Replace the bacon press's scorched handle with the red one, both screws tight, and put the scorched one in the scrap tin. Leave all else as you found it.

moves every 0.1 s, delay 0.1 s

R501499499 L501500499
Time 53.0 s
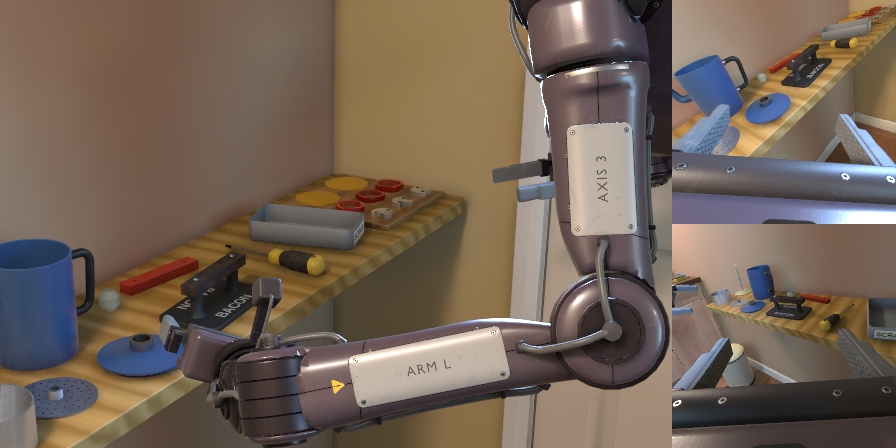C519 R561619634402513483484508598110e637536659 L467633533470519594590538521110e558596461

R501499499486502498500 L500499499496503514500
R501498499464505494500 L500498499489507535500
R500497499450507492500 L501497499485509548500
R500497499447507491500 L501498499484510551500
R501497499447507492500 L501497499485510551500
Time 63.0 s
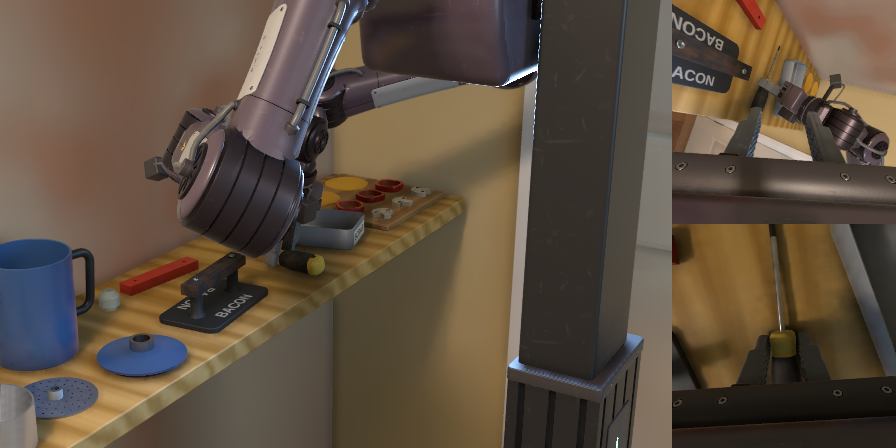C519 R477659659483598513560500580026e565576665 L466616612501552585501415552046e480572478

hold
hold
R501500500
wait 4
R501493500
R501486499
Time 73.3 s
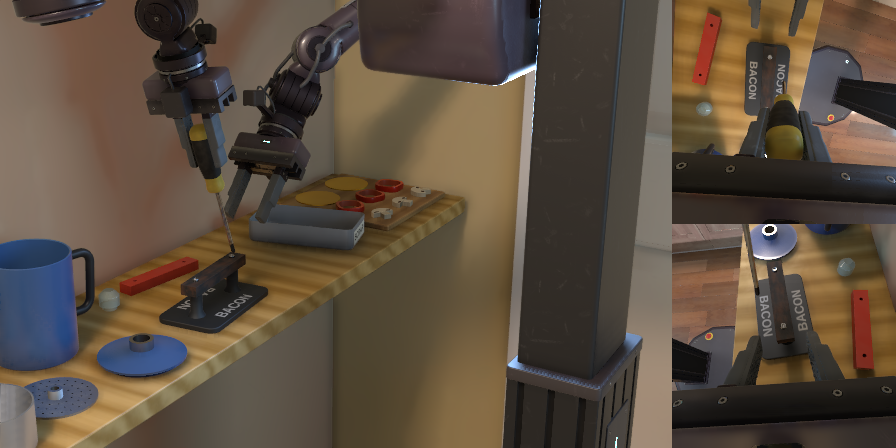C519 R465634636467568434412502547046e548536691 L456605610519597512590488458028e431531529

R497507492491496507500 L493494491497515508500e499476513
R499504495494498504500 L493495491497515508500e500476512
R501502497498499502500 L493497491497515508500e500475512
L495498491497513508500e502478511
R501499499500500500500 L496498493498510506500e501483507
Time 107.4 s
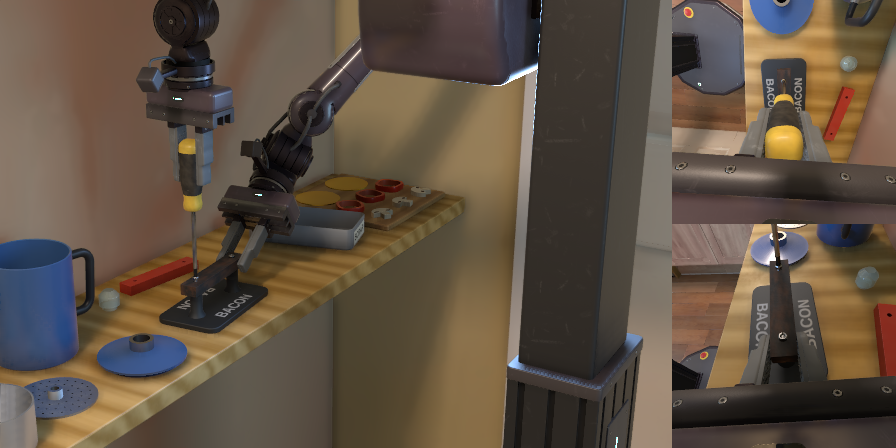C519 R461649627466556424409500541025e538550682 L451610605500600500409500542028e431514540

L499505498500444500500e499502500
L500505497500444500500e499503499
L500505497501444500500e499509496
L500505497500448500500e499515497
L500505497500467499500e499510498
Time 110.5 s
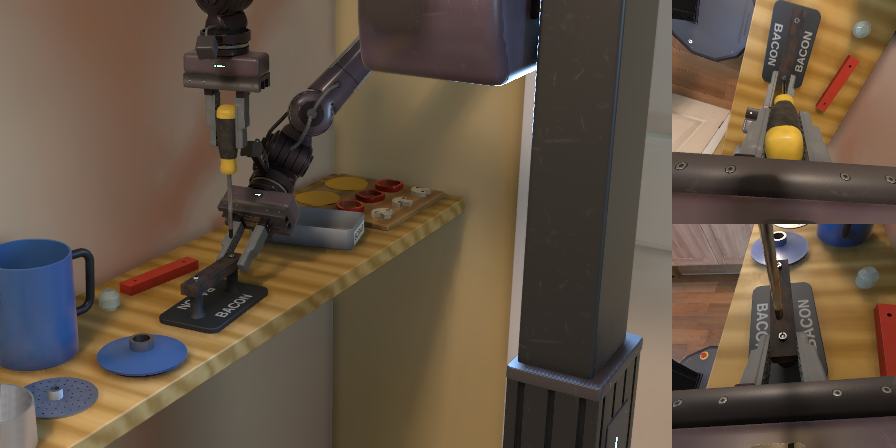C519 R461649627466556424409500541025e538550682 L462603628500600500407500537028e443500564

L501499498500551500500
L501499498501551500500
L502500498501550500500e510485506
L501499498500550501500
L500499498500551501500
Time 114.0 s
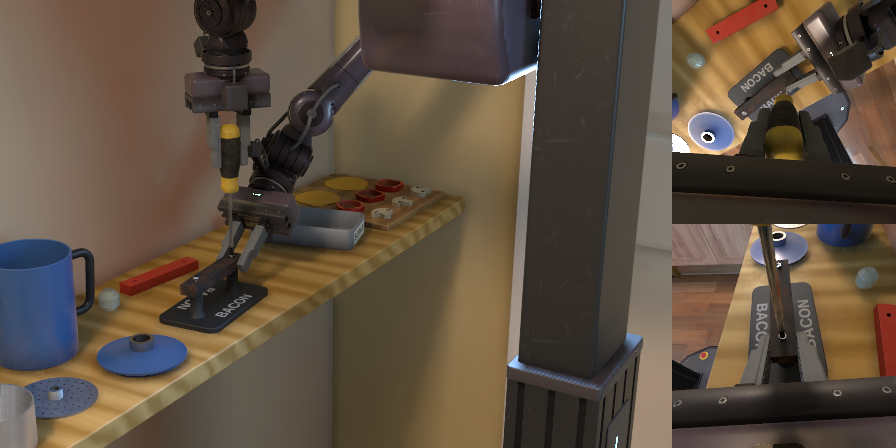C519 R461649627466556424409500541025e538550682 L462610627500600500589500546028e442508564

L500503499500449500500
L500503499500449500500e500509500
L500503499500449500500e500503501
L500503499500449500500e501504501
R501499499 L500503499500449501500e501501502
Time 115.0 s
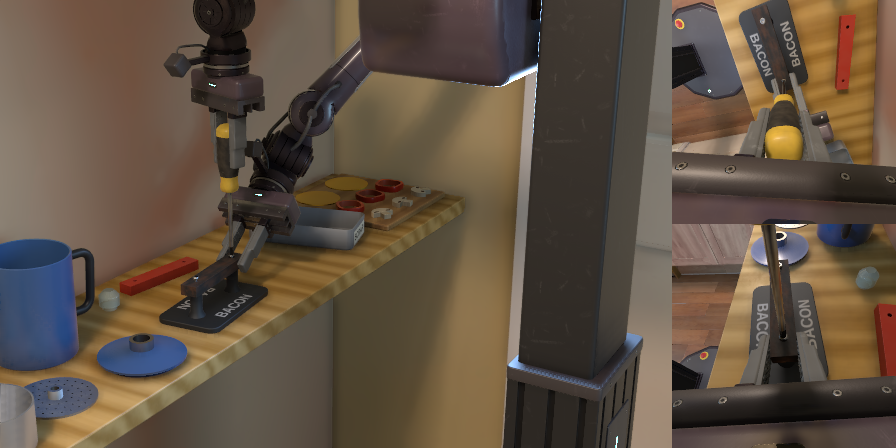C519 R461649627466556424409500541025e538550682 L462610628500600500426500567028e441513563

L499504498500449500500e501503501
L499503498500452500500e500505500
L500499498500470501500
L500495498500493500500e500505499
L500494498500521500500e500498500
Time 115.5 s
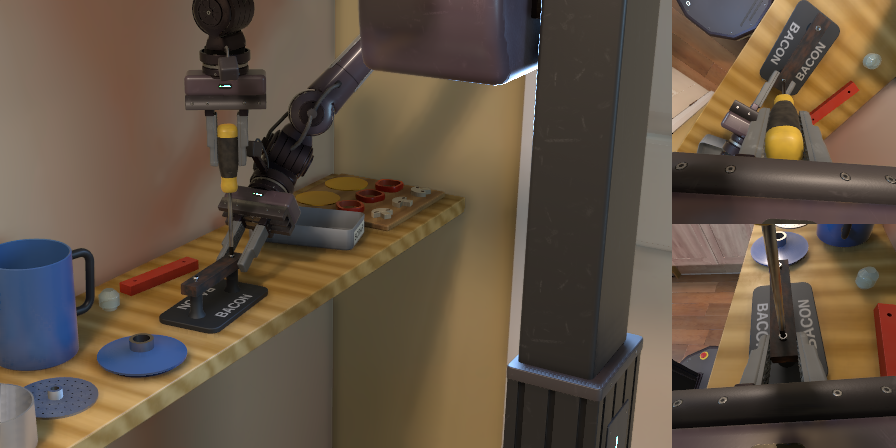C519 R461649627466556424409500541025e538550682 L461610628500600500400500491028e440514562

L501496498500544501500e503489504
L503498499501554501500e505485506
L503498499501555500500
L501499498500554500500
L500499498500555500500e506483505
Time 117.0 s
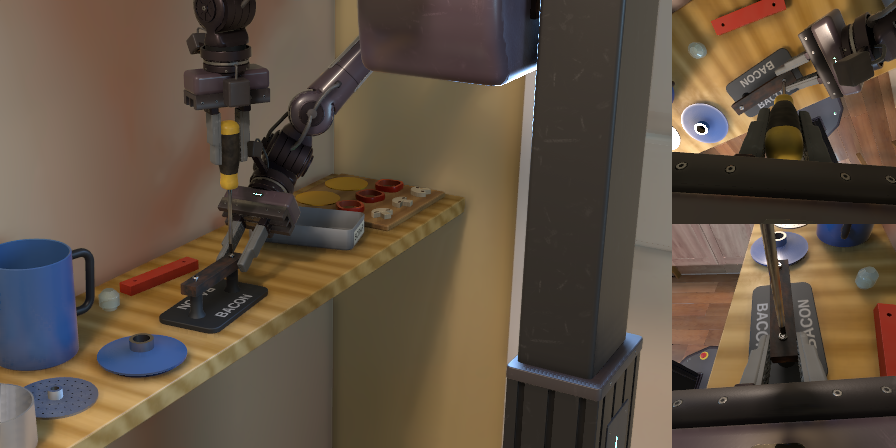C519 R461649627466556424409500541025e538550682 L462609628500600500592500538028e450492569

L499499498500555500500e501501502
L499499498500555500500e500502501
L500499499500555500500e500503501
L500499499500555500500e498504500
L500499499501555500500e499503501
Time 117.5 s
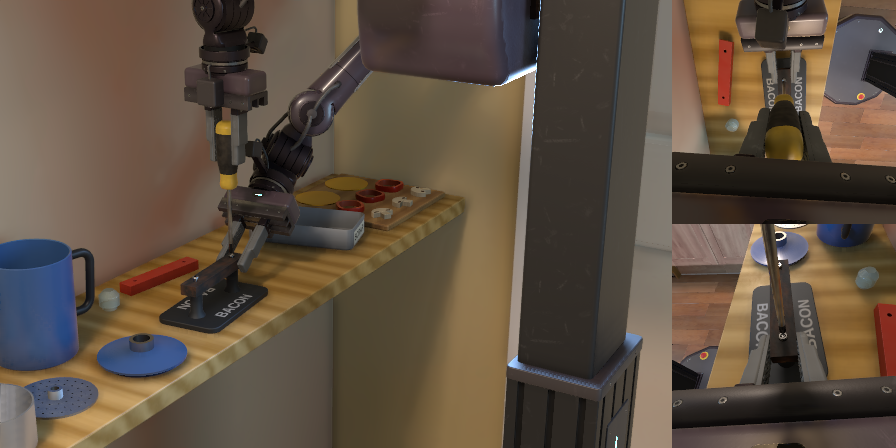C519 R461649627466556424409500541025e538550682 L461609627500600500579500439028e450492568

L500499499501555500500e500502501
L500499499500555500500
L500500499500551500500
L501504499500532500500
L501507498500508500500
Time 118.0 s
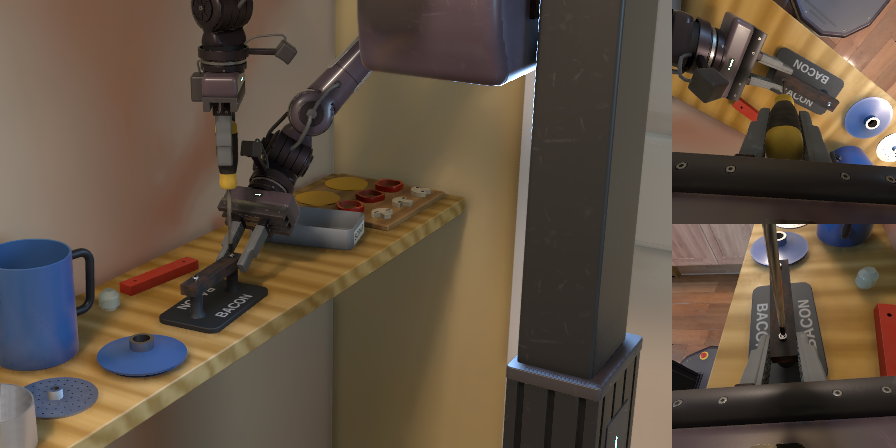C519 R461649627466556424409500541025e538550682 L461609628500600500489500401028e452490570

L501505498500479500500
L500504497500456500500
L500504497500446500500
L500504497501444500500
L501504497500444500500
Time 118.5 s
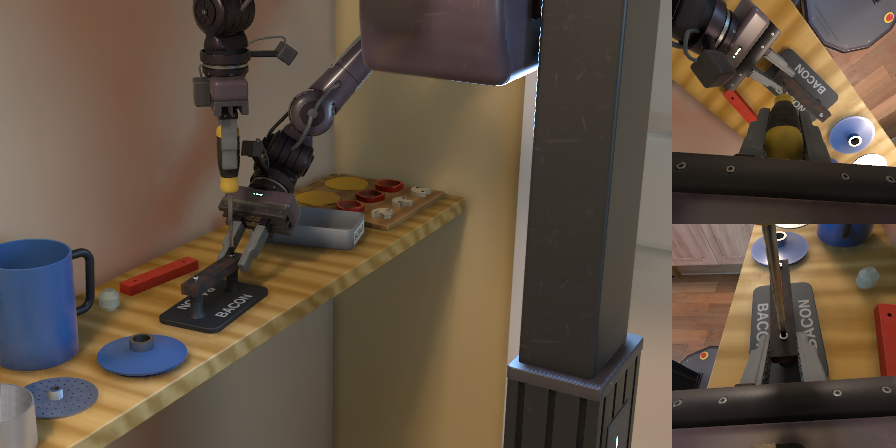C519 R461649627466556424409500541025e538550682 L461610628500600500533500405028e449495569

L501504498500443500500
L501504498500443500500
L501504498501444500500
L501504498501444500500
L501504498501443500500e494515495
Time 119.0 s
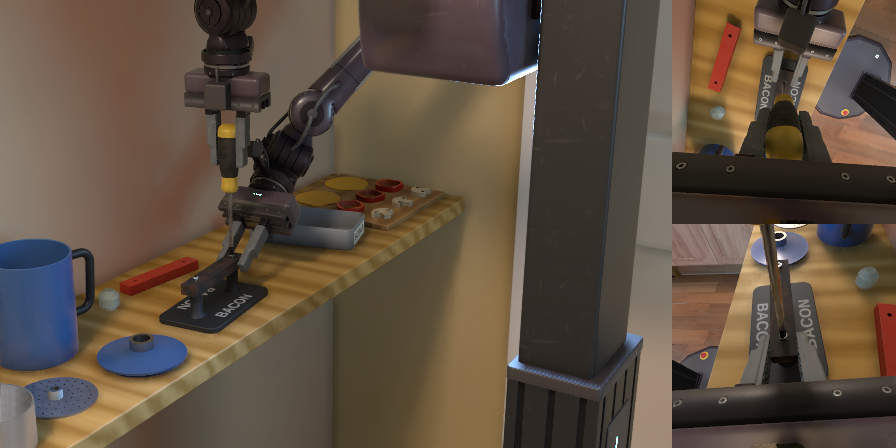C519 R461649627466556424409500541025e538550682 L462610628500600500598500481028e443505565

L500504498501443499500e496512496
L500504499501444499500e496517496
L501504499500444500500e496520497
L501504499500444500500e498512499
L500504499501443500500e499507499
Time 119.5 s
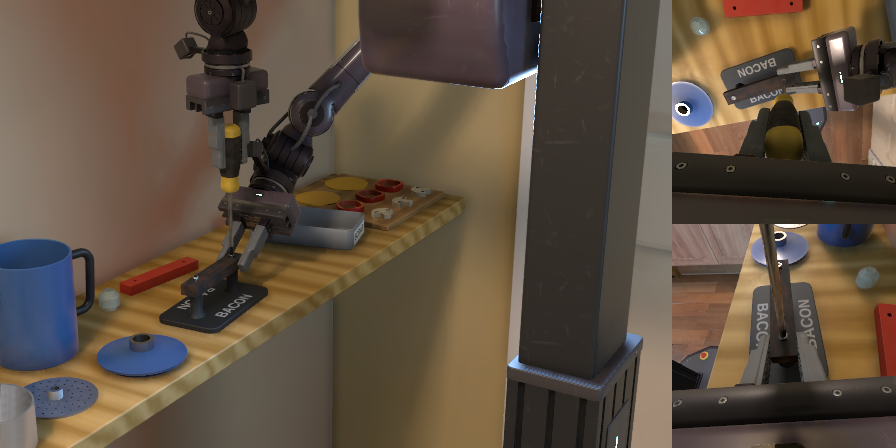C519 R461649627466556424409500541025e538550682 L462610628500600500566500575028e441512563

L500504499501443500500e499505499
Re499501499 L500504499501444500500e500505500
L499504499500444500500e501504501
Re498499499 L499504499500444500500e500504500
L499504499501444500500e499502499
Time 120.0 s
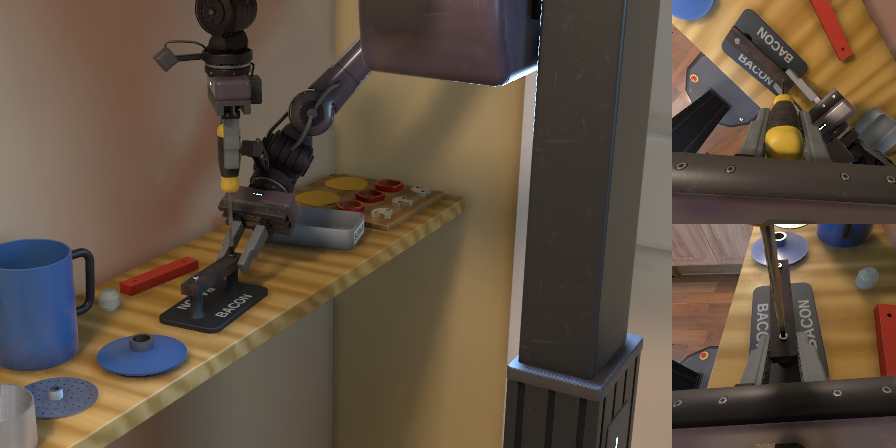C519 R461649627466556424409500541025e538550682 L462610628500600500467500595028e441513563

Re498501499 L499504498501443500500e500503500
L499504498500443500500e501502501
L499504498500444500500e500504500
L499504498500448500500e500502500
L499504498500467500500e499501500
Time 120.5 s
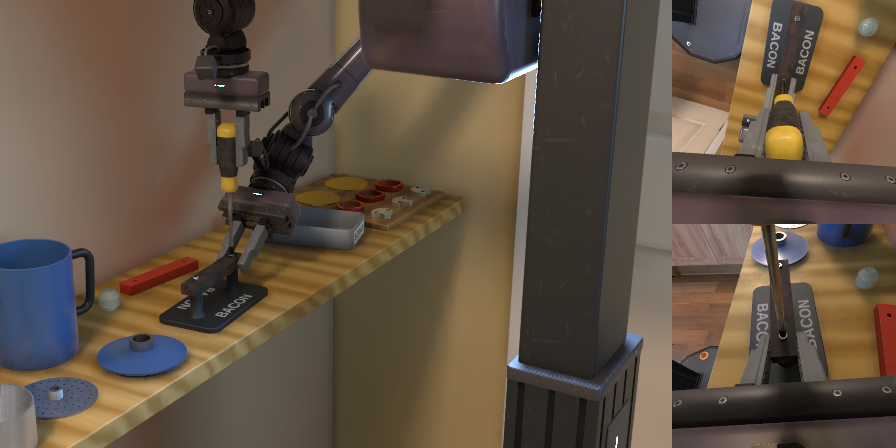C519 R461649627466556424409500541025e538550682 L461610628500600500402500519028e441513563

L500504498501487500500
hold
hold
L500499498
L501496498500503500500
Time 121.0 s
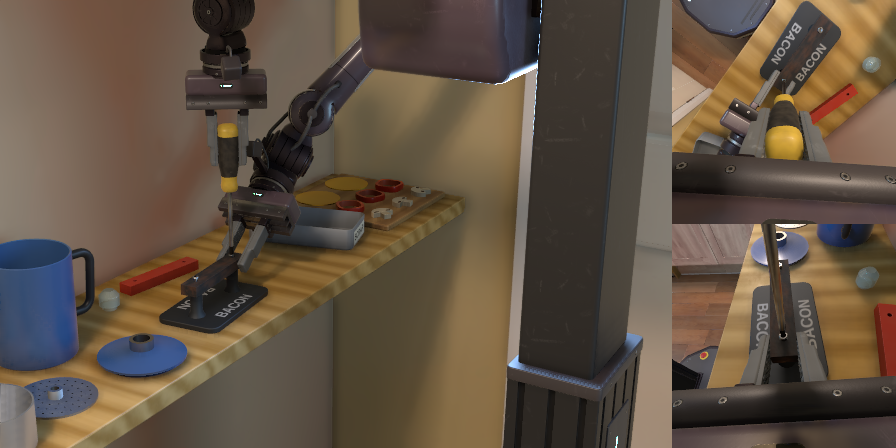C519 R461649627466556424409500541025e538550682 L461610628500600500401500490028e441513563

L501495499500523500500
L502496499500544501500
L502498497500553501500e506484506
L502499497500555500500
L501499498500555500500e507484506
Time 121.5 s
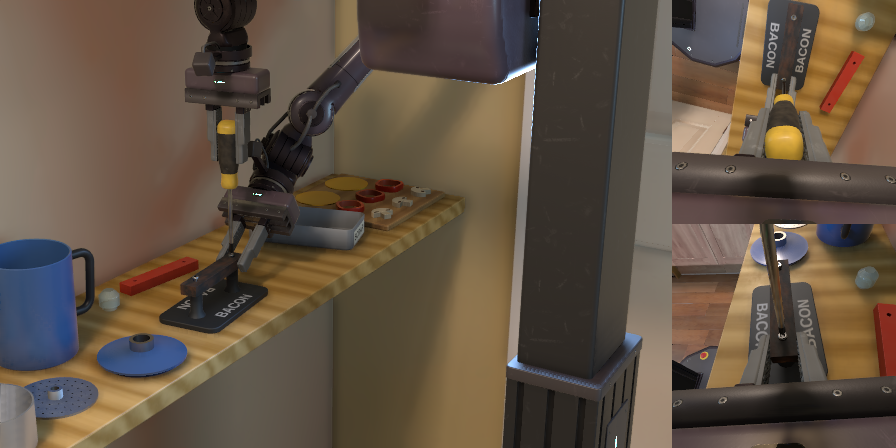C519 R461649627466556424409500541025e538550682 L462609628500600500410500544028e442508564

L500499498501554500500
L500499498501554500500e508482505
L501499498500555500500
L501498497500555500500
L501499497500555500500e511484507
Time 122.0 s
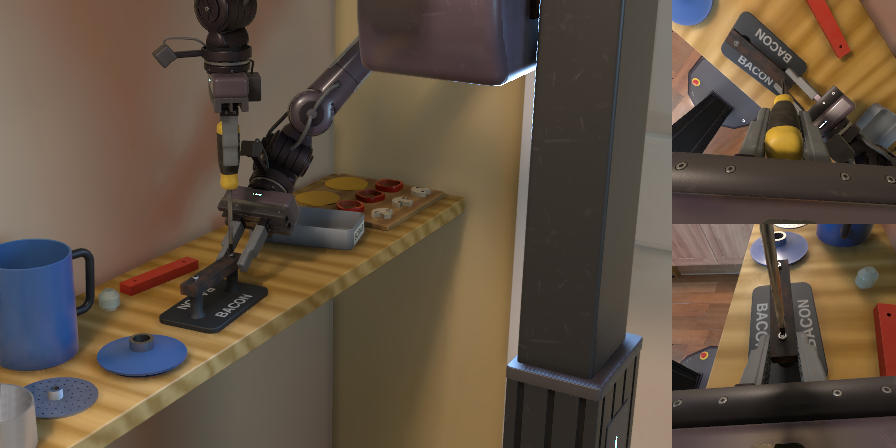C519 R461649627466556424409500541025e538550682 L462609628500600500492500600028e446498567

L500499497500555500500e509489506
L500499498501555500500e504495502
L499500498501555500500e501500501
L499499497500555500500e500502501
L500499498500555500500e500502501
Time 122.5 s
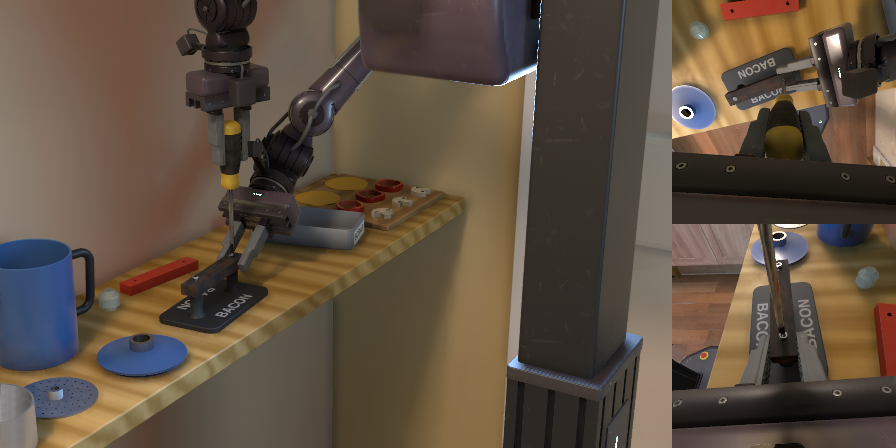C519 R461649627466556424409500541025e538550682 L462609627500600500583500556028e449493568

L500499499501555500500e500502501
L500499499501555500500e500502501
L500499498500555500500e500502501
L499499498500555500500e500502501
L499499499500555500500e501501502
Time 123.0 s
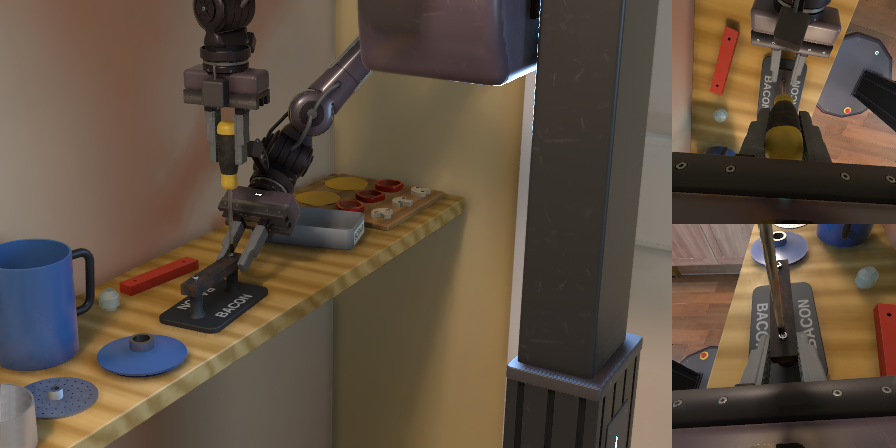C519 R461649627466556424409500541025e538550682 L461609627500600500590500457028e449493568

L500499499500555500500e502501503
L501499499500555500500e501502502
L500499499501555500500
L500500500501551500500
L501504499500532500500
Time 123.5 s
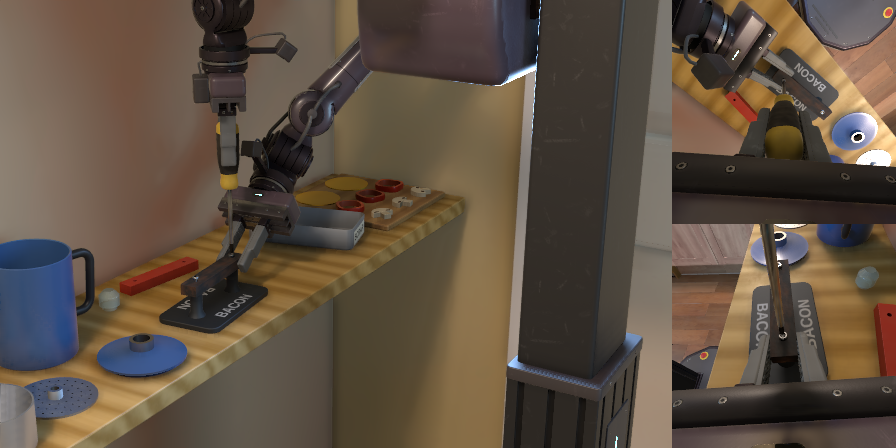C519 R461649627466556424409500541025e538550682 L461609628500600500507500400028e450491569

L501507498500507500500
L501505498500478500500
L501505497500456500500
L500505497500446500500
L500504497501444499500
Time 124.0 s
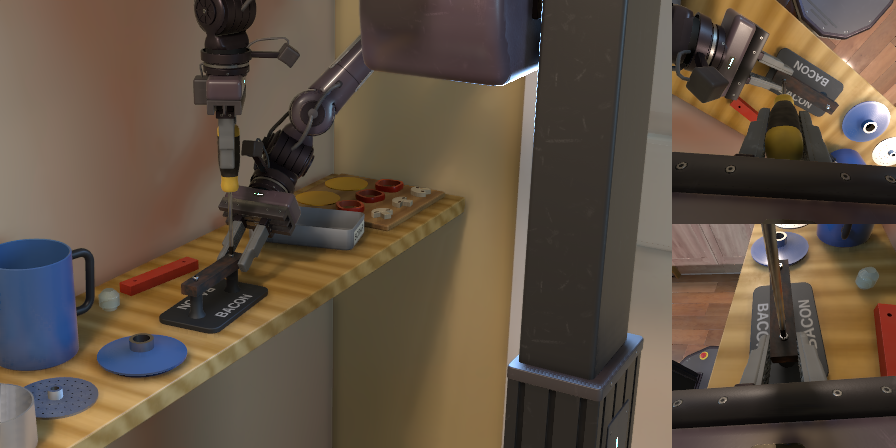C519 R461649627466556424409500541025e538550682 L461610628499600500513500401028e450493569

L500504497501444500500
L501504498500444500500
L501504498500443500500
L501504498501444500500
L501504498501444500500
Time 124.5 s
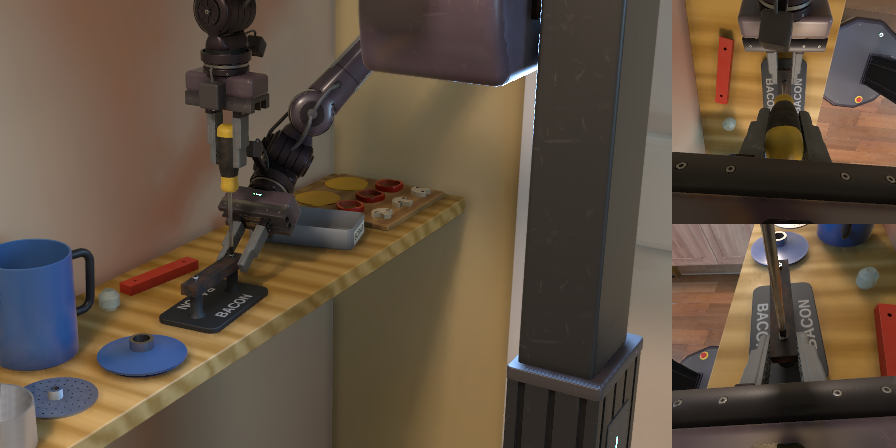C519 R461649627466556424409500541025e538550682 L461610628500600500592500461028e444503566

L501504498501444500500e495515496
L501504498501443499500e497515498
Re499502498 L501504499501443500500
L501504499500444500500
Re499501500 L500505499501444499500e498511498
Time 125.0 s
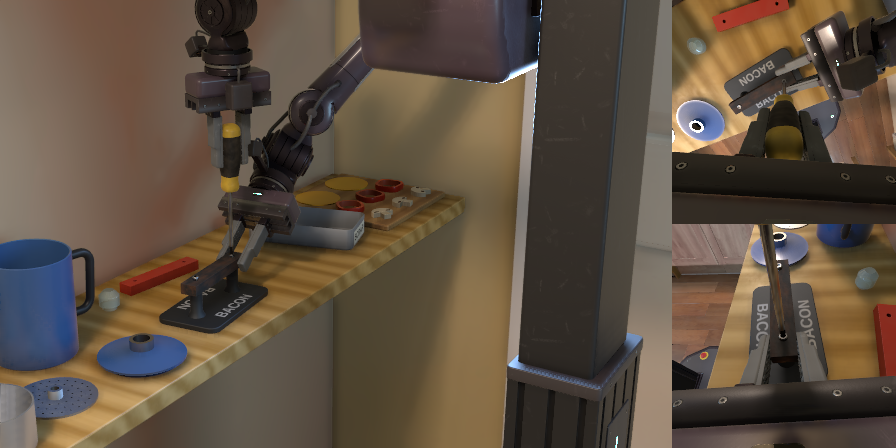C519 R461649627466556424409500541025e538550682 L462610628500600500580500560028e441511563

L500505499501444499500e500505499
Re497500499 L500505499501444500500e500504501
L500505499500443500500e500502501
L500505499500443500500e499505500
L500505499500444500500e500502501
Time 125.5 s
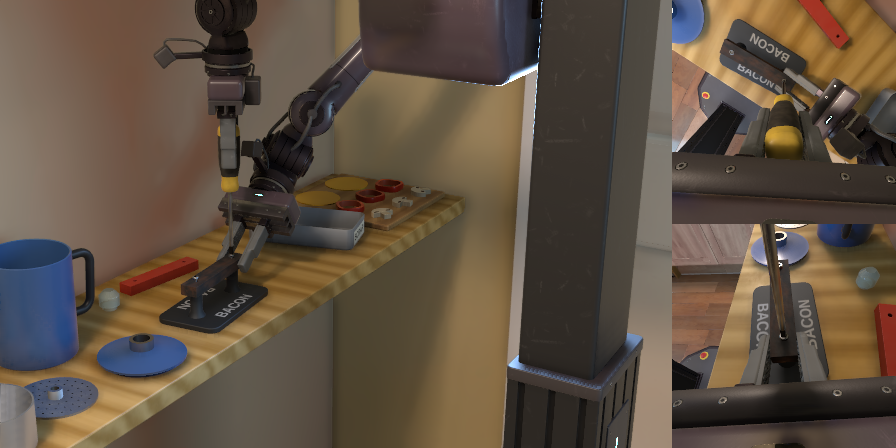C519 R461649627466556424409500541025e538550682 L462610628500600500488500599028e441513563

L500505499501444500500e499505499
Re498502499 L499505498501444500500e499505499
L499505498501444500500e499506498
Re499500500 L499505498501444500500e500504500
L499504498500447500500e498511499
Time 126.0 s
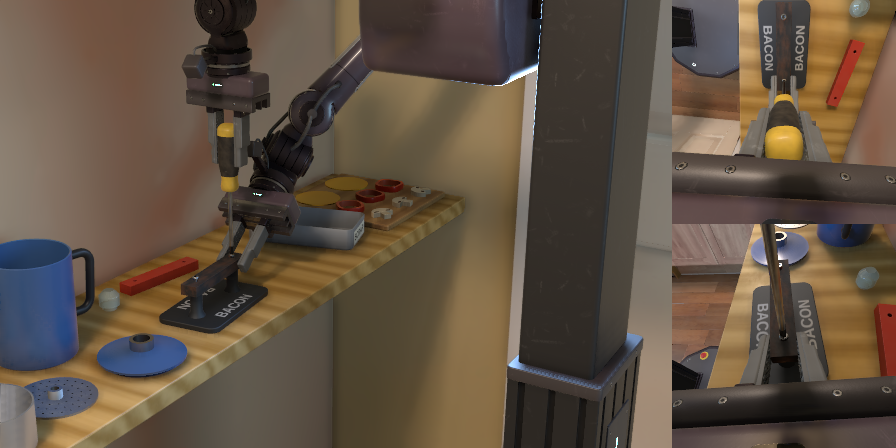C519 R461649627466556424409500541025e538550682 L462610628500600500408500539028e441513563

L499500498500467500500e497512498
L500496498501491500500
L501495498501520500500
L501496498500543500500
L502498498500553500500e504484505
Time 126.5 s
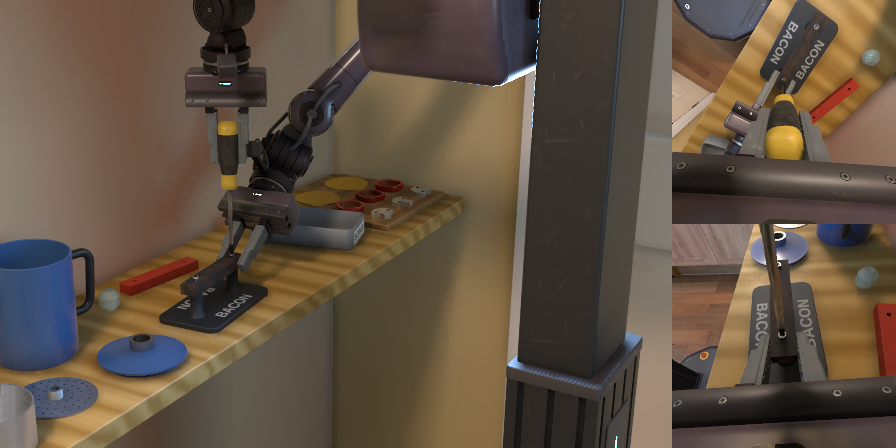C519 R461649627466556424409500541025e538550682 L461609628500600500400500505028e440515562

L502499498500555500500
L501499498500555500500
L501499498501555500500e505484504
L501499497501555500500
L501499497500555501500
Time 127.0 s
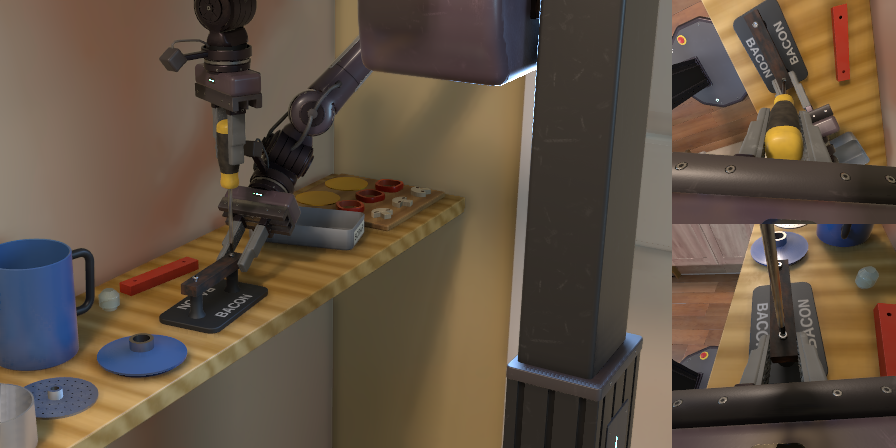C519 R461649627466556424409500541025e538550682 L462609628500600500453500588028e442506564

L500499498500554500500e509483507
L500499498500555500500
L500499497501555500500
L500499497501555500500
L500499498500555500500
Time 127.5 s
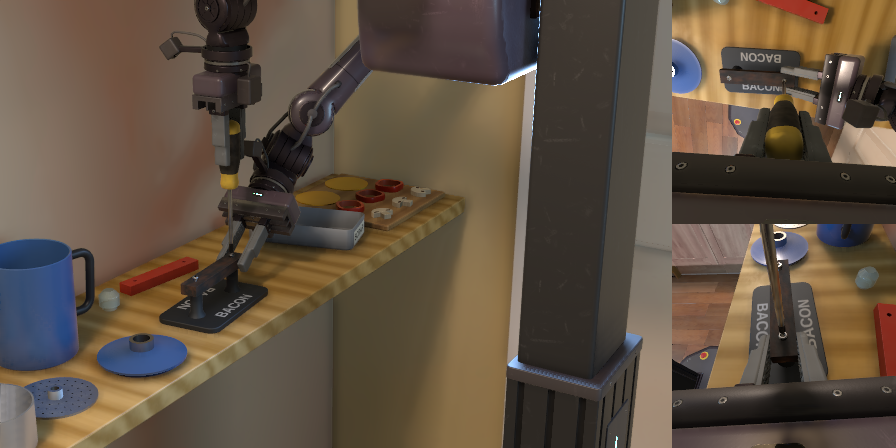C519 R461649627466556424409500541025e538550682 L462609628500600500553500585028e447496567

L500499498500555500500e508491505
L500499498500555500500e503498502
L500499498501555500500e500502501
L499499498501554500500e500501501
L499499498500555500500e501501502
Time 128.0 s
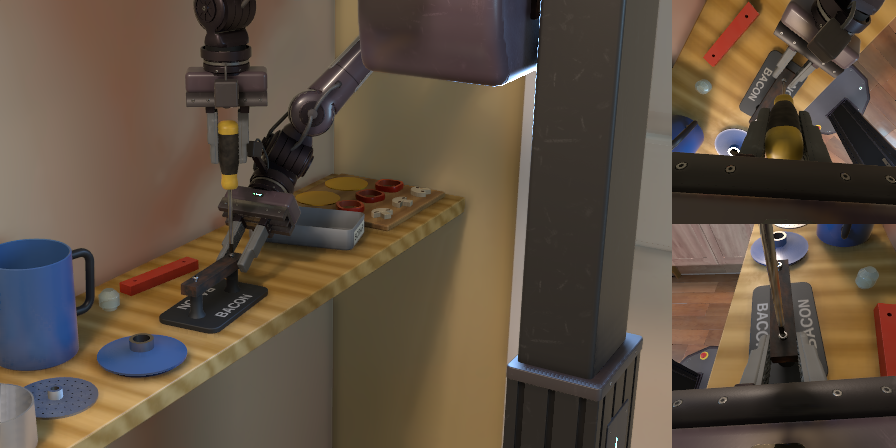C519 R461649627466556424409500541025e538550682 L462609627500600500600500497028e450492568

L500499499500555500500e501502502
L500499499500555500500e498505500
L500499499500555500500e498505500
L500499499500555500500e502500502
L500499499500555500500e503499503
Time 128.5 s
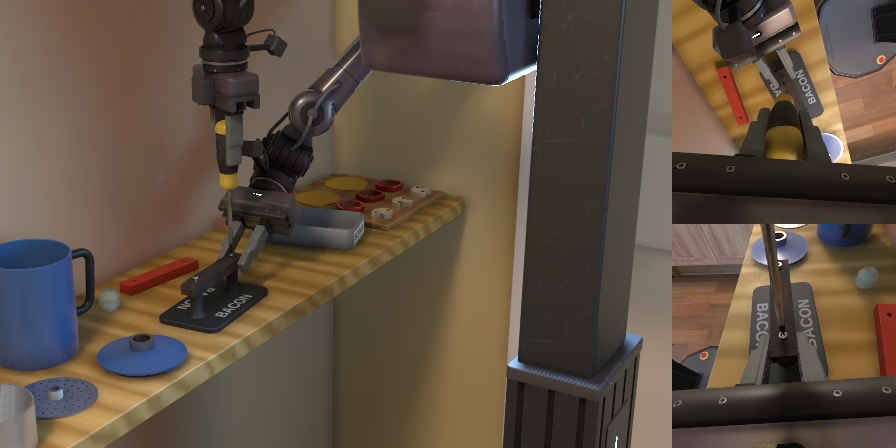C519 R461649627466556424409500541025e538550682 L461609627500600500548500412028e449493568

L501500499500551500500
L501505499500532500500
L501508499
L500506498
hold
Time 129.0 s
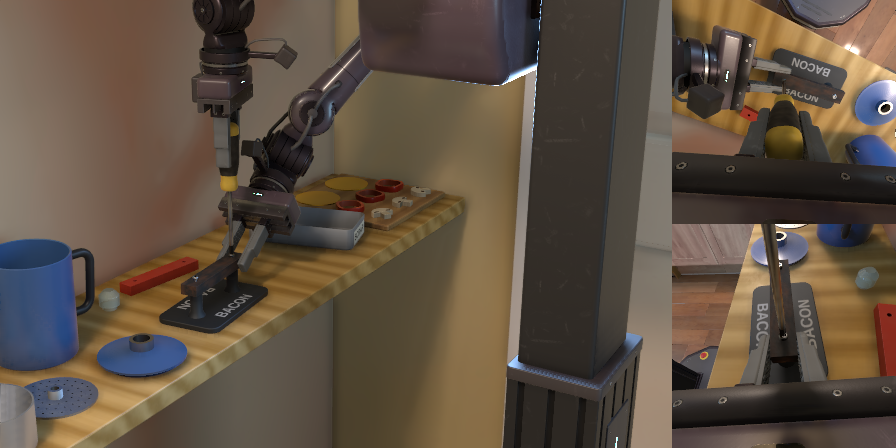C519 R461649627466556424409500541025e538550682 L461610628500600500479500402028e452491570

hold
L500506497500477500500
L500506497500453500500
L500506497500445500500
L500505497501444500500
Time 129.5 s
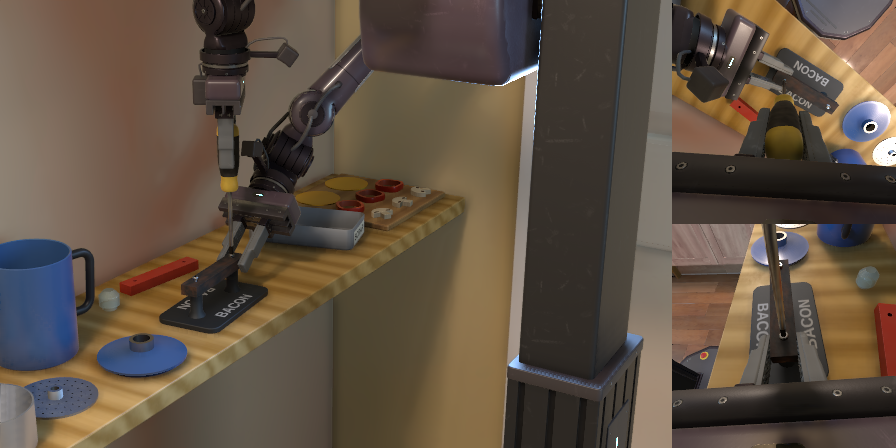C519 R461649627466556424409500541025e538550682 L461610628500600500513500401028e449494569

L501505497501444500500
L501505497500443500500
L501505497500443500500
L501505497500444500500
L501505498500444500500
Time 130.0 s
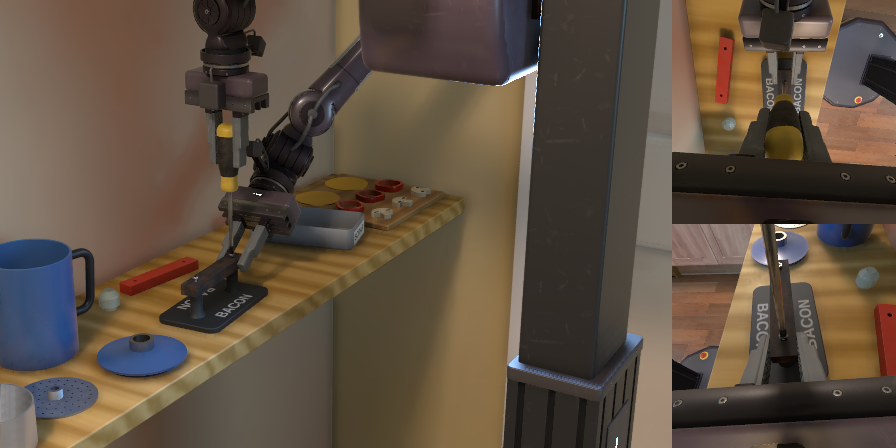C519 R461649627466556424409500541025e538550682 L461610628500600500592500461028e443504565

L500505498500444500500
L500505498501444500500
L500505498501443500500e498514497
L500505498500443500500e500508500
L501505499500444500500e500504501
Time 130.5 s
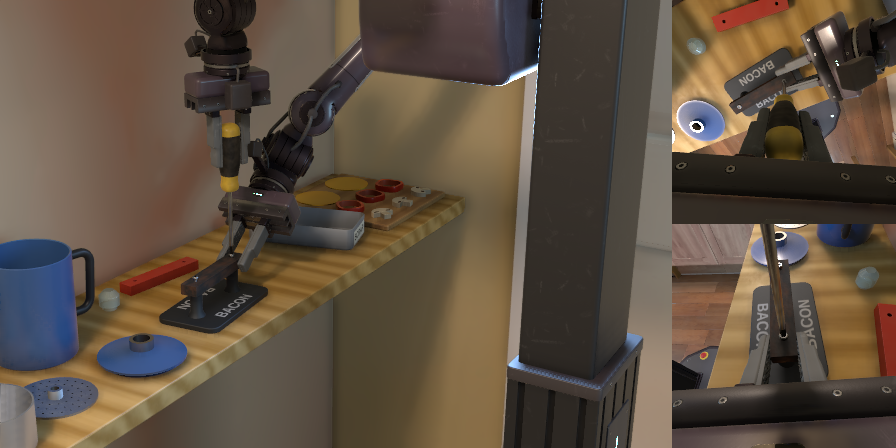C519 R461649627466556424409500541025e538550682 L462610628500600500580500560028e441513563

L501505499500444501500e500506501
L501505499500444501500e501504502
L500505498500444500500e501503501
L499505498500444500500e501502501
L499505498500444500500e500501501
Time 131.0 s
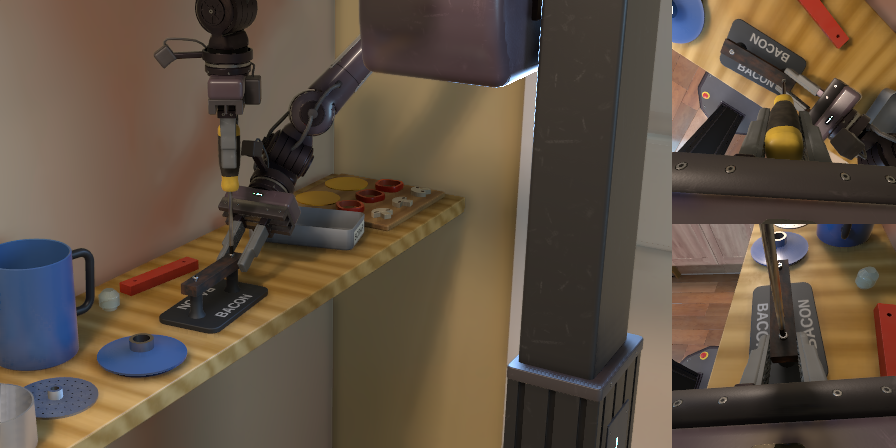C519 R461649627466556424409500541025e538550682 L462610628500600500488500599028e441513563

Re500503499 L499505498500443500500e500504500
L499505498500443500500e501502501
L500505498500444500500e500505500
L500505498500444501500e501506501
L499504498500447500500e499507499
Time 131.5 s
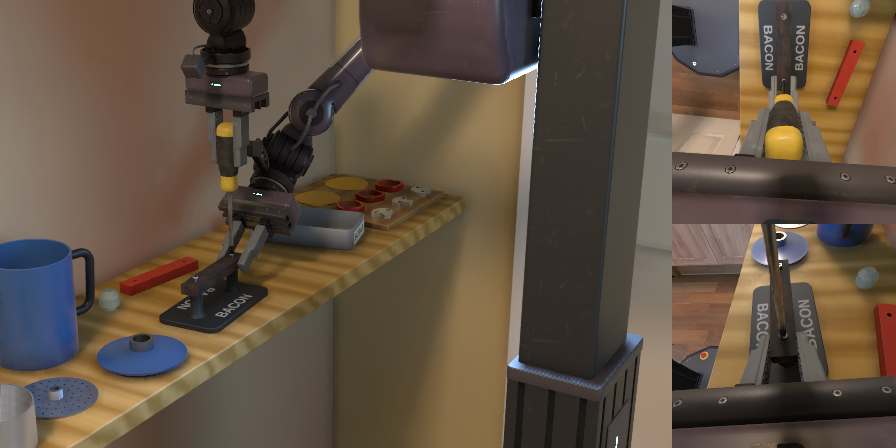C519 R461649627466556424409500541025e538550682 L462610628500600500408500539028e441513563

L499500498500467500500e497507498
L500496498500491500500
L500495498500520500500
L501497498500543500500
L502498498501553500500
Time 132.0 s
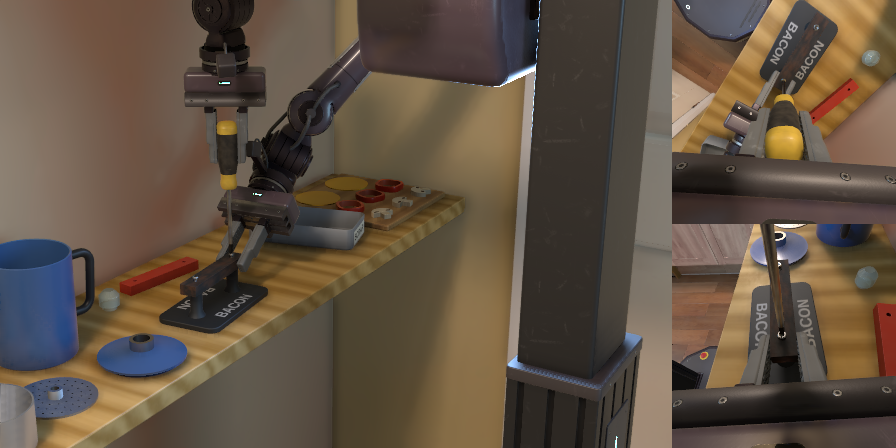C519 R461649627466556424409500541025e538550682 L461609628500600500400500504028e440514562

L503499498501555500500
L501499498500555501500e506483506
L501499498500555501500
L501499498500555500500
L501500497500555500500e507483505
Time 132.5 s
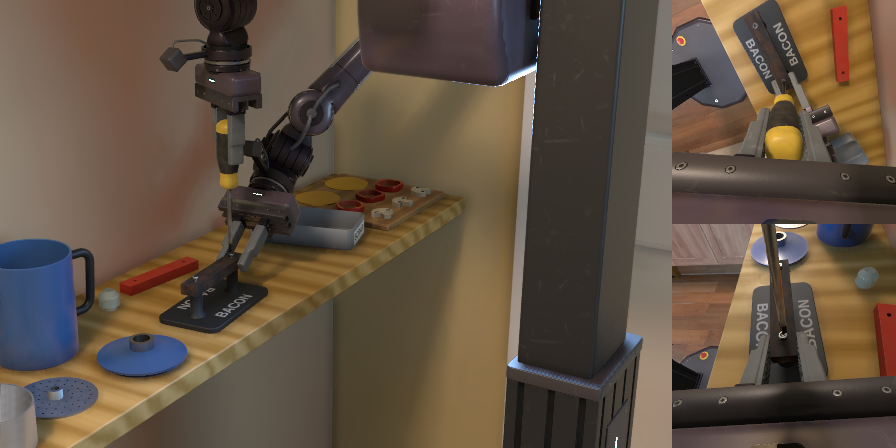C519 R461649627466556424409500541025e538550682 L462609628500600500452500588028e443505565

L500499497501555500500
L500499497500555500500
L500499497500555500500e511484507
L500499498500555500500
L500499498500554500500e509488505
